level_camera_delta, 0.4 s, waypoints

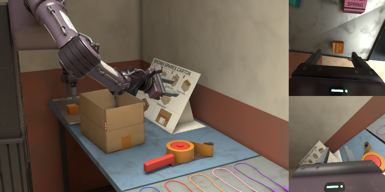R 106 412 1433, 78 33 54, 24 63 -73, 50. L -386 594 1932, 0 100 0, 46 0 -89, 101. Base. Camera 1511, 0 30 96, 100 1 0

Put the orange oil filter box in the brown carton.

R500500499 L504535497500496500465 B500500500
